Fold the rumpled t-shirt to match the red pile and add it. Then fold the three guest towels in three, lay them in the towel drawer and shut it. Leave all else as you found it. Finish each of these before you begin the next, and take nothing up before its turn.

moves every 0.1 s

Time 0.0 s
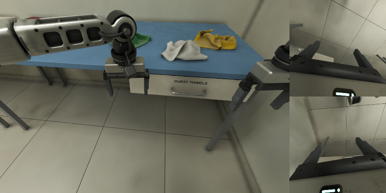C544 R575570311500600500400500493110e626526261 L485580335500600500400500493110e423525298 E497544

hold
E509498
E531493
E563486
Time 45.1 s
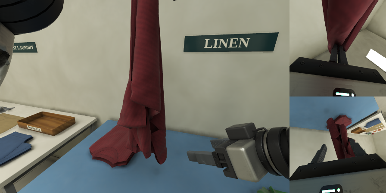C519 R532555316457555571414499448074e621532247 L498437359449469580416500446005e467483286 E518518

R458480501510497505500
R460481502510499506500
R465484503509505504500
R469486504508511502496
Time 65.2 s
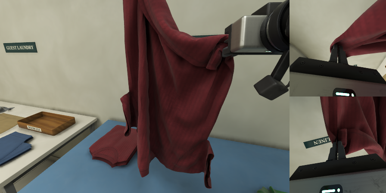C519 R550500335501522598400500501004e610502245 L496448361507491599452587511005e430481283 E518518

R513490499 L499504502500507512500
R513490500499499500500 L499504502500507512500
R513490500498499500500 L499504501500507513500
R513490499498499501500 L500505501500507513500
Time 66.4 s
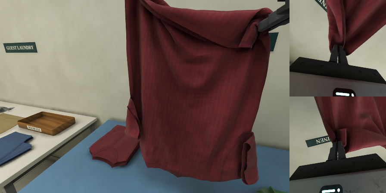C519 R568486334497529596400500497004e615504237 L494455363540508591418547532005e417488285 E518518

R513489499498499500500 L499505501500507513500
R513489499 L498505501500507513500
R513490500499499500500 L498506501500507513500
R513490500498499500500 L498506501500507513500
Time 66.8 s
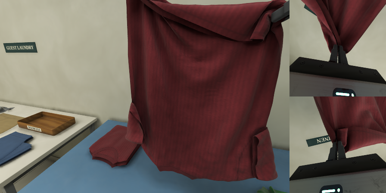C519 R574481334496532595400500496004e615504236 L494458363547517586414531541005e417490286 E518518

R513490499 L498506501500507513500
R512490499499500500500 L498505500500506512500
R507493499499500500500 L499503500500504508500
L500501500
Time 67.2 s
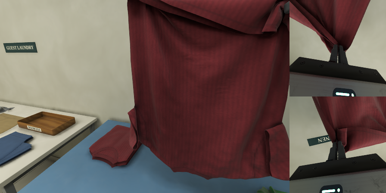C519 R578478334496534594400500495004e615503236 L493460363551526582414517548005e417491288 E518518

R500500500
hold
hold
E492501
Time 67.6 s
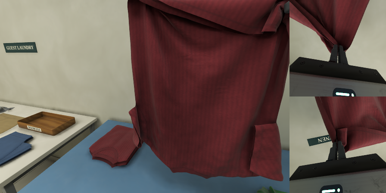C519 R578478334496534594400500495004e615503236 L493460363551526582414517549005e418491288 E518518

E471504
E445506
E432508
E441507
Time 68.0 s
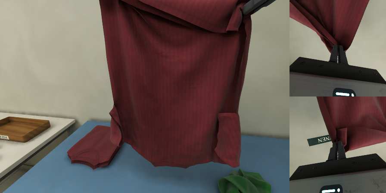C520 R557477346478534592403500477004e611503257 L468460359535526590407517532005e408490271 E507519

hold
hold
hold
hold
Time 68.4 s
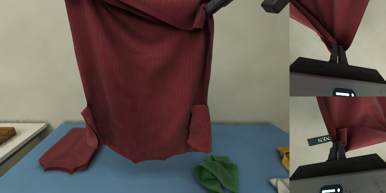C521 R542477352467534588406500465004e606502270 L452459354524526593403517520005e403490259 E500520

hold
hold
hold
hold
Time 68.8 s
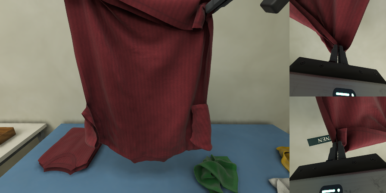C521 R542477352467534588406500465004e606502270 L452459354524526593403517520005e403490259 E500520

hold
hold
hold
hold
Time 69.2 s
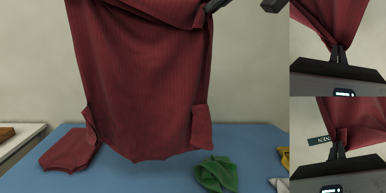C521 R542477352467534588406500465004e606502270 L452459354524526593403517520005e403490259 E500520

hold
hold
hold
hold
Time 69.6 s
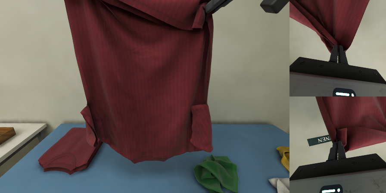C521 R542477352467534588406500465004e606502270 L452459354524526593403517520005e403490259 E500520

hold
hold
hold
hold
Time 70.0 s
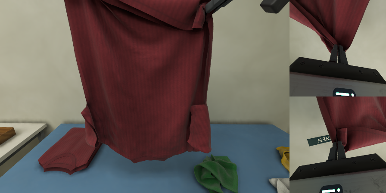C521 R542477352467534588406500465004e606502270 L452459354524526593403517520005e403490259 E500520

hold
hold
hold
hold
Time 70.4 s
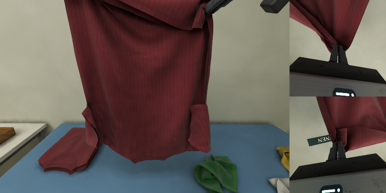C521 R542477352467534588406500465004e606502270 L452459354524526593403517520005e403490259 E500520

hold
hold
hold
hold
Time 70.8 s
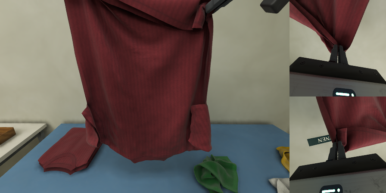C521 R542477352467534588406500465004e606502270 L452459354524526593403517520005e403490259 E500520

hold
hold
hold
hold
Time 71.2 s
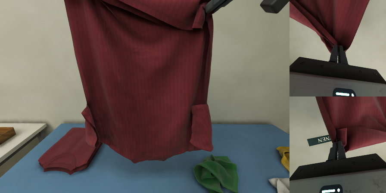C521 R542477352467534588406500465004e606502270 L452459354524526593403517520005e403490259 E500520

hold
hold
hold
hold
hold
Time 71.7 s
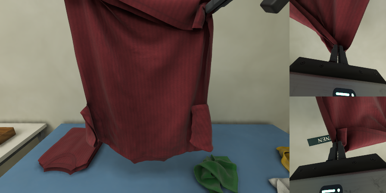C521 R542477352467534588406500465004e606502270 L452459354524526593403517520005e403490259 E500520

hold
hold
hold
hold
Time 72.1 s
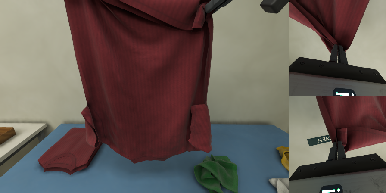C521 R542477352467534588406500465004e606502270 L452459354524526593403517520005e403490259 E500520

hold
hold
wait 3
E500513
E500539
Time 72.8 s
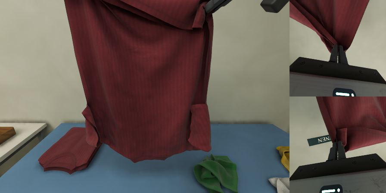C521 R542477352467534588406500465004e606502270 L452459354524526593403517520005e403489259 E500521

E500573
E500603
E500622
E500626
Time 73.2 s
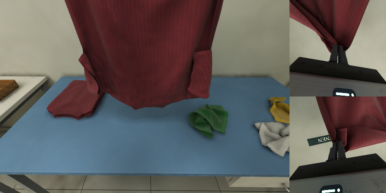C544 R542468354467534588406500465004e606493272 L452450356524526593403517520005e403480261 E500543

E500614
E500586
E500551
hold
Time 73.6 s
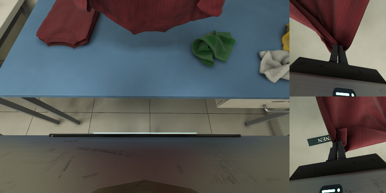C568 R542460360468534588406500466004e606485278 L452442362524526593404517521005e403473268 E500567

hold
hold
hold
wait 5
B500500496
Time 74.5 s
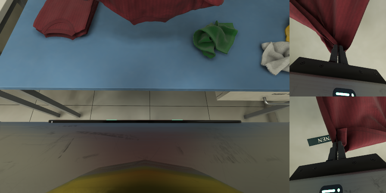C569 R542459361468534588406500466004e606485278 L452442363525526593404517521005e403472268 E500569

B500500490
B500500482
B500500475
R502500499 L501500500 B500500469
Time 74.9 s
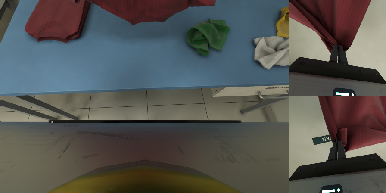C569 R542459361468534588406500466004e606485280 L452442363525526593404517521005e402472267 E500569

B500500463
B500500457
L501499500 B500500451
B500500445
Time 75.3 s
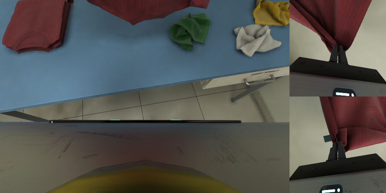C569 R543459360468534588406500466004e605485280 L453442363524526593404517521005e402472266 E500569

R501499500 B500500440
L501500499 B500500436
B500500432
L501500500 B500500428
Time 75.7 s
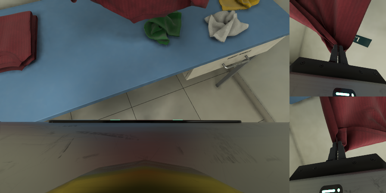C569 R543459360468534588406500466004e605485281 L453442363524526593404517520005e402472265 E500569

B500500425
B500500423
B500500421
L500499499 B500500419
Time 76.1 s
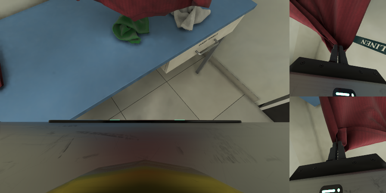C569 R543459360468534588406500466004e605485281 L453442363524527593404517520005e402472265 E500569

R501500499 B500500418
B500500418
B500500418
B500500419
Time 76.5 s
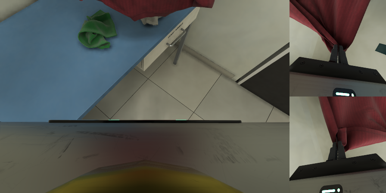C569 R543459360467534588406500465004e605485281 L453442363524527593404517520005e402472265 E500569

B500500421
B500500424
B500500426
B500500429
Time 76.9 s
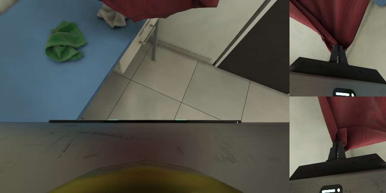C569 R543459360467534588406500465004e605485281 L453442363524527593404517520005e402472266 E500569

B500500433
B500500437
R499500500 B500500442
B500500447
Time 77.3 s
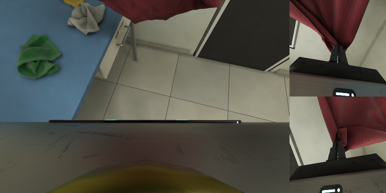C569 R543459360467534588406500466004e606485280 L453442363524526593404517520005e402472266 E500569

L499500499 B500500452
B500500458
R499499500 B500500464
B500500471
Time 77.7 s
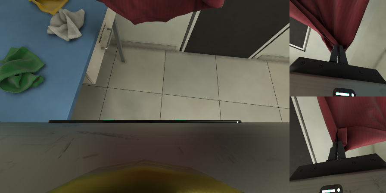C569 R543459360467534588406500465004e606485279 L453442363524526593404517520005e402472267 E500569

L499500500 B500500478
B500500484
R499500500 L498500500 B500500491
B499500497
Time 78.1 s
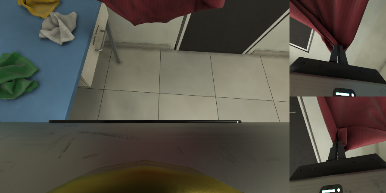C569 R542459360468534588406500466004e606485278 L452442363524526593404517520005e403472268 E500569

B496500500
B490500500
L500499498 B484500500
L500498497501500500500 B478500500
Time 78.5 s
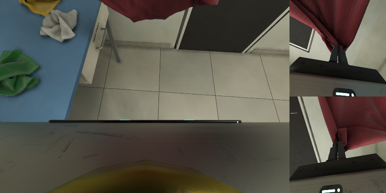C569 R542459361468534588406500466004e606485279 L452442363524526593404517521005e403472269 E500569

B473500500
B468500500
B462500500
B457500501
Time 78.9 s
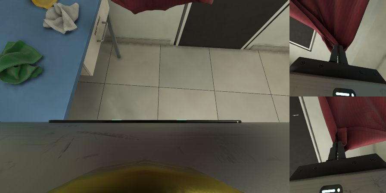C569 R542459361468534588406500466004e606485280 L452442363524526593404517521005e403472270 E500569

B453500501
R500499499 B449500500
B445500500
B442500500
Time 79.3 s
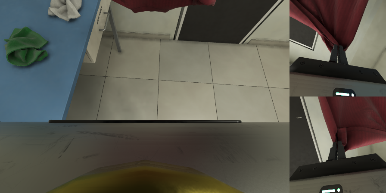C569 R542459361468534588406500466004e606485281 L452442363524526593404517521005e402472271 E500569

B439500500
B436500501
B433500501
B431500500
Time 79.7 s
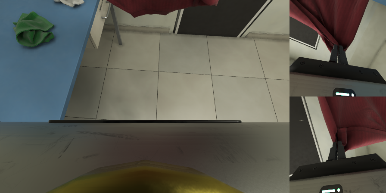C569 R542459361468534588406500466004e606485282 L452442363524526593404517521005e403472272 E500569

B430500500
B429500501
B428500501
B428500500
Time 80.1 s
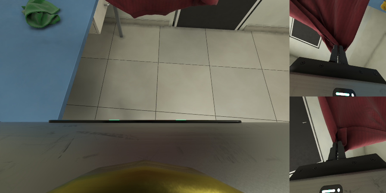C569 R542459361468534588406500466004e606485282 L452442363524526593404517521005e403472272 E500569

B429500500
B429500500
B431500501
B433500501
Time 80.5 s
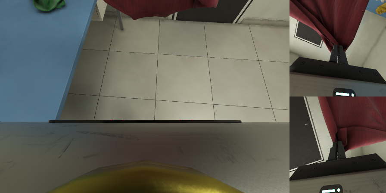C569 R542459361468534588406500466004e606485282 L452441363524526594404516521005e403472272 E500569

B435500500
B437500500
B441500500
B444500500
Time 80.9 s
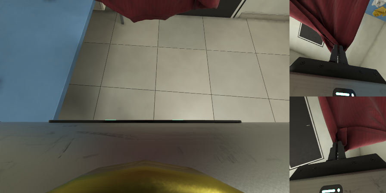C569 R542459360468534588406500466004e606485282 L452441363524526594404516521005e402472272 E500569

B448500500
B452500501
B457500501
B462500500
